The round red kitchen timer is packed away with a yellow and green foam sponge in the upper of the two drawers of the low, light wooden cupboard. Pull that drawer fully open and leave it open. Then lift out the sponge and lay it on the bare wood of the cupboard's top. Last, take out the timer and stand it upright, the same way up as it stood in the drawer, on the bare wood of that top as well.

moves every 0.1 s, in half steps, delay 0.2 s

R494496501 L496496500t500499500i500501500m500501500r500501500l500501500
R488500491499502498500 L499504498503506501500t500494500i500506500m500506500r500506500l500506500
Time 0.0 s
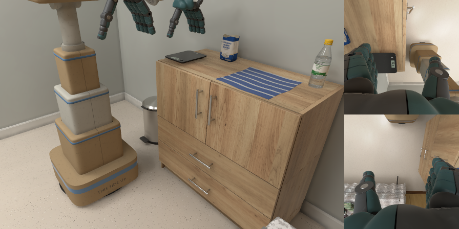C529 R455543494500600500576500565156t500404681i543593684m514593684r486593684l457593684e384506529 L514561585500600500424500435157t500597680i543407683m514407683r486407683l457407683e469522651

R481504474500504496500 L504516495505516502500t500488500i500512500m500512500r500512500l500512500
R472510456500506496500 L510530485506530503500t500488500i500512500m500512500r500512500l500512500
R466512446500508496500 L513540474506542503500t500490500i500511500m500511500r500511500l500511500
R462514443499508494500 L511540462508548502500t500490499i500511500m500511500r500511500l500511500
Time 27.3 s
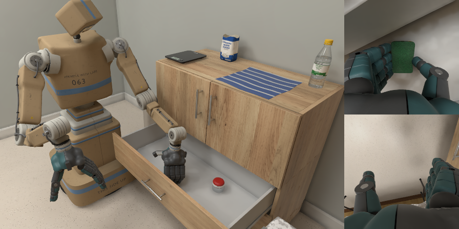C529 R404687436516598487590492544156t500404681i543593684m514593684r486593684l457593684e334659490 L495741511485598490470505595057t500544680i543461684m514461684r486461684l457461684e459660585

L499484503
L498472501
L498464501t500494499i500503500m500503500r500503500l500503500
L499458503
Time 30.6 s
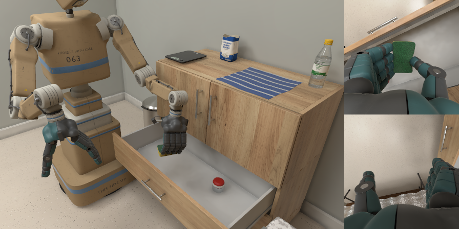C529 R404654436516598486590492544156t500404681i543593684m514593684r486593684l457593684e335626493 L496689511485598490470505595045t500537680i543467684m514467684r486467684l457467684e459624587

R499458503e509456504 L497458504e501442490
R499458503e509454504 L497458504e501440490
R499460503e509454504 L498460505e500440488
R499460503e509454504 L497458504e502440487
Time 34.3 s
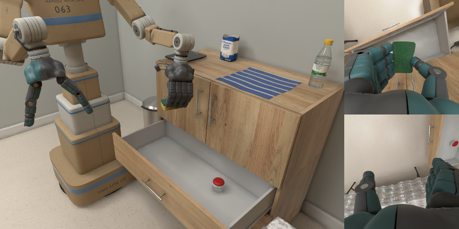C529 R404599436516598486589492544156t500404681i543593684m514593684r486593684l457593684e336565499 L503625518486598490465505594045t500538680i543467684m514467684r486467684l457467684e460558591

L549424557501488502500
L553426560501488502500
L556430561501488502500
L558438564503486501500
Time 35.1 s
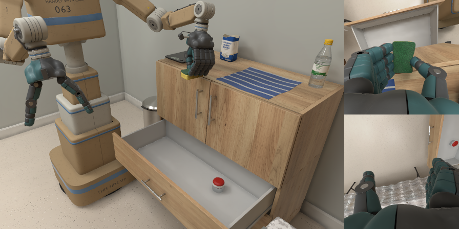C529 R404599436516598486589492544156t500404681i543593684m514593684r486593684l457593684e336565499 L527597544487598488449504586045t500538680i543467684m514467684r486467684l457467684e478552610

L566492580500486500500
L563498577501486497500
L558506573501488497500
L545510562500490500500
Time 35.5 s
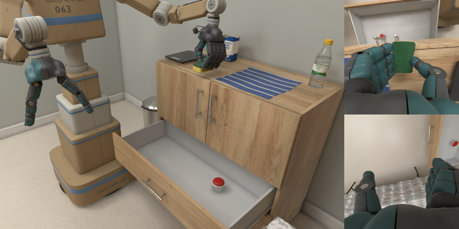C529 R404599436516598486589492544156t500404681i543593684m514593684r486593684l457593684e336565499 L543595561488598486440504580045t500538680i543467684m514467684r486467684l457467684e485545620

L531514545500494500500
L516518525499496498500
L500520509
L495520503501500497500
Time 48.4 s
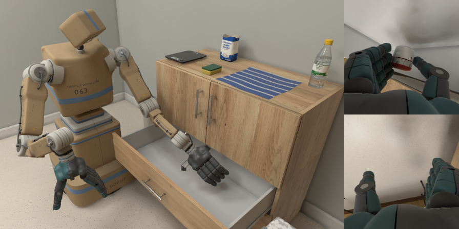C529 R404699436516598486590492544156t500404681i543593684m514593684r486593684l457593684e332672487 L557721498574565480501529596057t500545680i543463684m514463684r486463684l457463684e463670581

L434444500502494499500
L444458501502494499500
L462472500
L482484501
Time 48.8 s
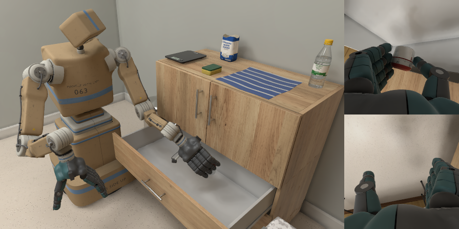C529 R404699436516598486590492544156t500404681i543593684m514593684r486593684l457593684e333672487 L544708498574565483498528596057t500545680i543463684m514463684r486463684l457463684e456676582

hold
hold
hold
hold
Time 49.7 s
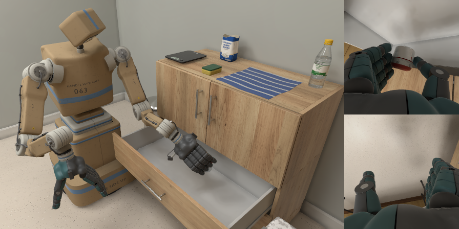C529 R404695436516598486589491544156t500404681i543593684m514593684r486593684l457593684e333669487 L541702497575564484497528596057t500545680i543463684m514463684r486463684l457463684e453673581

R500448500e513452507 L498448501e503440494
R498444501e512450505 L499444503e503440494
R499448503e512452505 L499448503e504440495
R499454503e512456509 L499454503e503442494
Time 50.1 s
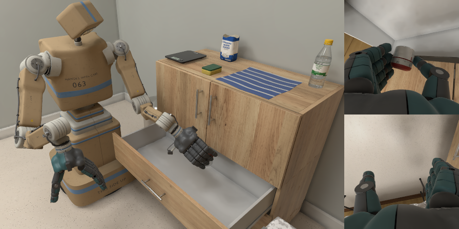C529 R404686436517598486589491544156t500404681i543593684m514593684r486593684l457593684e333662488 L540693497575564484497528596057t500545680i543463684m514463684r486463684l457463684e452665581

R499456503e512456509 L499458503e502444495
R499456503e511456508 L499456503e502444495
R499458503e511456508 L499456503e502444495
R498460501e511456508 L499460503e502444495
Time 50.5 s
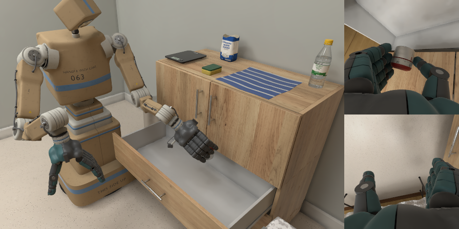C529 R404677436516598486589491544156t500404681i543593684m514593684r486593684l457593684e334651490 L541683497575564484497528596057t500545680i543463684m514463684r486463684l457463684e452654581

R500458500e511456508 L499458503e503444494
R501456502e511456508 L499458503e503444494
R500456504e511456508 L499458503e502444495
R499460503e511456508 L497460504e502444495
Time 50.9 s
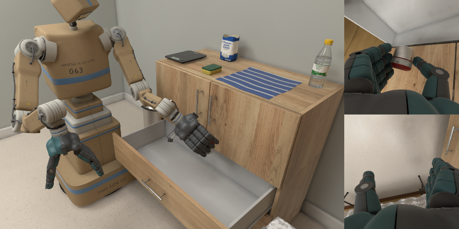C529 R404668436516598486589491544156t500404681i543593684m514593684r486593684l457593684e334642491 L541675497575564484497528596057t500545680i543463684m514463684r486463684l457463684e451643581

R501458502e510454506 L497456504e503442494
R499458503e510454506 L499458503e502440492
R499456503e510454506 L499458503e502440492
R499458503e510454506 L497456504e502440492
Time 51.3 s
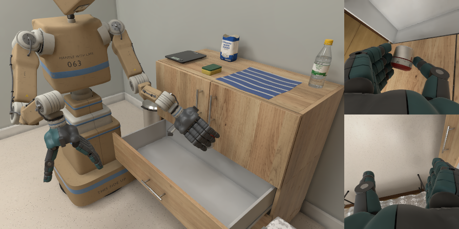C529 R404660436517598486589491544156t500404681i543593684m514593684r486593684l457593684e335632493 L541666498575564484497528596057t500545680i543463684m514463684r486463684l457463684e451632581

R499456503e510452506 L497456504e502440492
R499456503e510452506 L497456504e504438491
R499456503e512452505 L499456503e504438491
R499456503e511452503 L499456503e504438491
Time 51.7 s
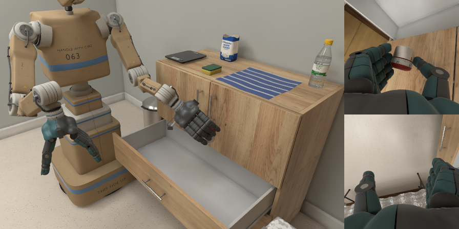C529 R404651436516598486589491544156t500404681i543593684m514593684r486593684l457593684e335623494 L541658498575564484497528596057t500545680i543463684m514463684r486463684l457463684e450621582

R499456503e511452503 L497456504e504438491
R499456503e511452503 L497456504e504438491
R499460503e512452505 L498460505e506438490
R499470503e510456506 L498468505e505436488
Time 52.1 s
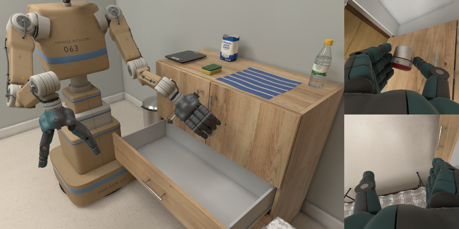C529 R404642436516598486589491544156t500404681i543593684m514593684r486593684l457593684e336613495 L540649497575564484497528596057t500545680i543463684m514463684r486463684l457463684e450610581

R499478503e511468503 L497478504e505450488
hold
L498496505501500502500
R499494503500500500500
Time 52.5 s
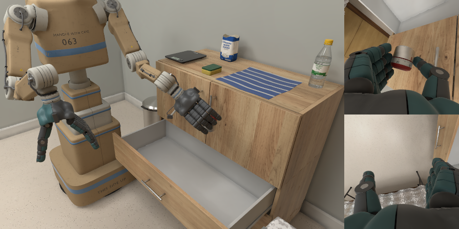C529 R404637436516598486589491544156t500404681i543593684m514593684r486593684l457593684e336604497 L540644498575564484497528596057t500545680i543463684m514463684r486463684l457463684e449600581

hold
hold
hold
L498472505
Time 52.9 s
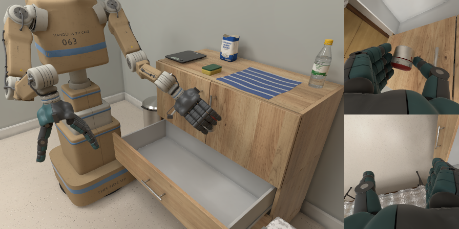C529 R404637436516598486589491544156t500404681i543593684m514593684r486593684l457593684e336604497 L540644498575565484497527596057t500545680i543463684m514463684r486463684l457463684e450600581

L497448506
L497422511499498498500
L498408517
L501396522502498499500
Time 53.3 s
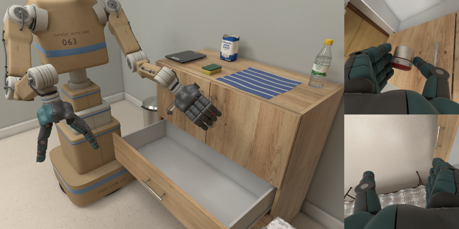C529 R404637436516598486589491544156t500404681i543593684m514593684r486593684l457593684e336604497 L540637498575565484497527596057t500545680i543463684m514463684r486463684l457463684e450601582

L506392531502496499500
L511392542503496501500
L519398551502496504500
L527406563502496504500
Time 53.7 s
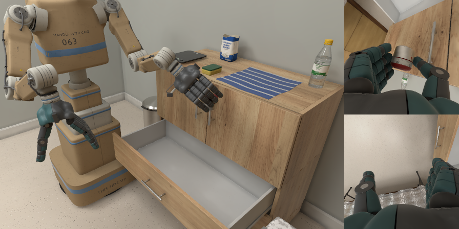C529 R404637436516598486589491544156t500404681i543593684m514593684r486593684l457593684e336604497 L540616504575564486495527596057t500545680i543463684m514463684r486463684l457463684e452600583

L535416572501494506500
L543428579501494506500
L549436585501494506500
L552448590499494507500
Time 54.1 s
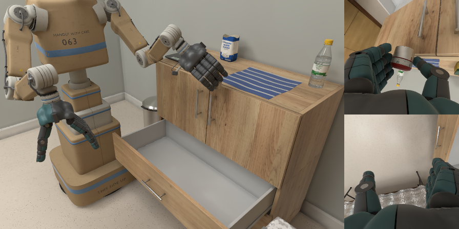C529 R404637436516598486589491544156t500404681i543593684m514593684r486593684l457593684e336604497 L546597518573567489492525596057t500545680i543463684m514463684r486463684l457463684e462596588

L553456594499496507500
L553470597501496506500
L551478598500496504500t500482497m500509498r500507499
L547486599497496504500
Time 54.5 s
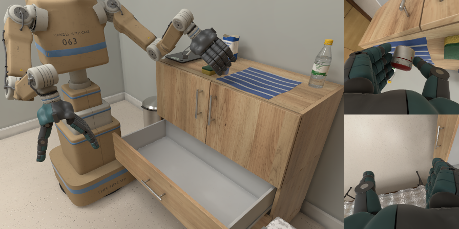C529 R404637436516598486589491544156t500404681i543593684m514593684r486593684l457593684e336604497 L558588537570571491488525596057t500545680i543463684m514463684r486463684l457463684e477589601

L547490602
L542496602499498498500
L537504605498498496500
L531508604499498494500
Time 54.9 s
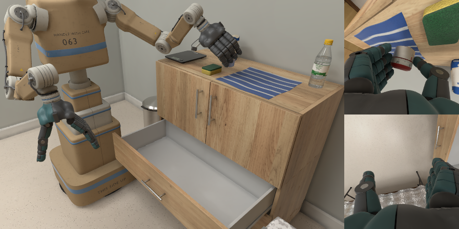C529 R404637436516598486589491544156t500404681i543593684m514593684r486593684l457593684e336604497 L569586559568572491486525596057t500545680i543463684m514463684r486463684l457463684e487585621

L527512604498498492500
L521518600500500491500
L515522594499500489500
L509522575499500489500
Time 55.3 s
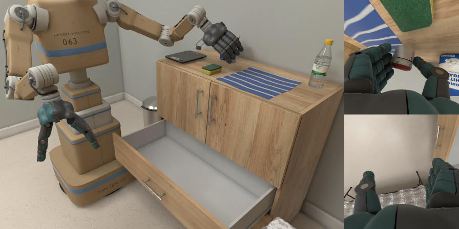C529 R404637436516598486589491544156t500404681i543593684m514593684r486593684l457593684e336604497 L576590582572569491486527595057t500545680i543463684m514463684r486463684l457463684e489581648

L504522553501500493500
L498524526
L498524508
L496524502500500500500
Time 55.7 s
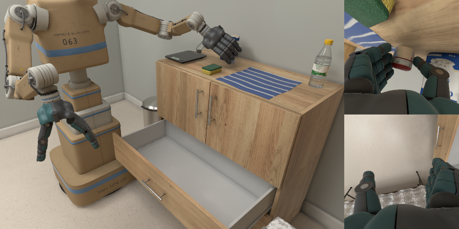C529 R404636436516598486589491544156t500404681i543593684m514593684r486593684l457593684e336604496 L578596596576564490488528595057t500545680i543463684m514463684r486463684l457463684e486577670

L496522502t500486498i500506499m500507498r500505499l500506499
L496510502t500495500i500502500m500502500r500502500l500502500
Lt500501500i500499500m500499500r500499500l500499500
Lt500501500i500499500m500499500r500499500l500499500
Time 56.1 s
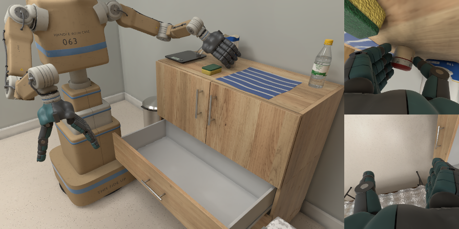C529 R404636436516598486589491544156t500404681i543593684m514593684r486593684l457593684e336604496 L578602596576564490488529595057t500545680i543462684m514463684r486462684l457463684e484580671

Lt500502500i500498500m500498500r500498500l500498500
Lt500502500i500498500m500498500r500498500l500498500
Lt500506500i500493500m500493500r500493500l500493500
Lt500509500i500491500m500491500r500488500l500491500
L496496502499500498500t500506500
L496494500t500502500r500495500
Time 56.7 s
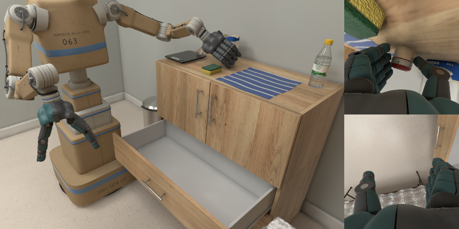C529 R404637436516598486589491544156t500404681i543593684m514593684r486593684l457593684e336604497 L578602596576565490488528595065t500549680i543458684m514458684r486458684l457458684e484580670

Lt500499500r500498500
hold
hold
hold
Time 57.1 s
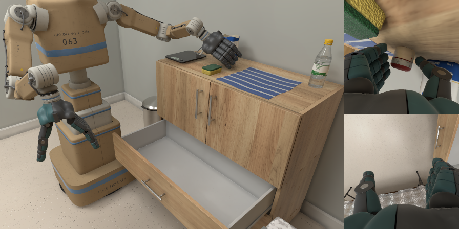C529 R404637436516598486589491544156t500404681i543593684m514593684r486593684l457593684e336604497 L578602596576564490488529595076t500553680i543451684m514451684r486451684l457451684e484580671

hold
L496494502
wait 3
L495480503
L492462507
L486444508
L481434506
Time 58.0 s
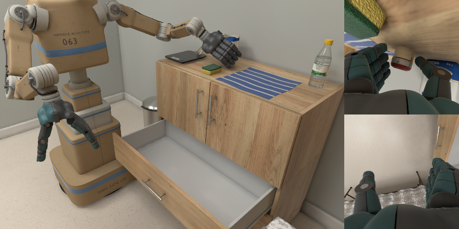C529 R404637436516598486589492544156t500404681i543593684m514593684r486593684l457593684e336604496 L578600596576564490488529595076t500553680i543451684m514451684r486451684l457451684e484578672

L478422505
L475414504
L475416504
L476424506
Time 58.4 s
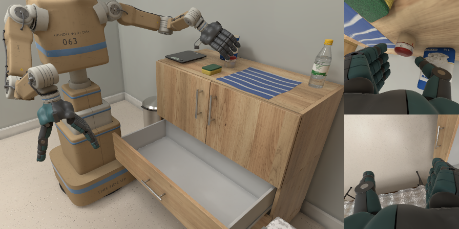C529 R404637436516598486589492544156t500404681i543593684m514593684r486593684l457593684e336604496 L574588597576564490489529595076t500553680i543451684m514451684r486451684l457451684e486569675

L482440505
L486456503
L492476502
hold
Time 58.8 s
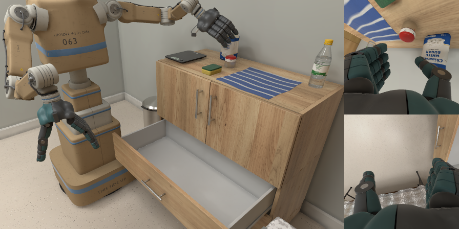C529 R404637436516598486589491544156t500404681i543593684m514593684r486593684l457593684e336604497 L570572598576564490489529595076t500553680i543451684m514451684r486451684l457451684e488556677

L497496504
hold
hold
hold
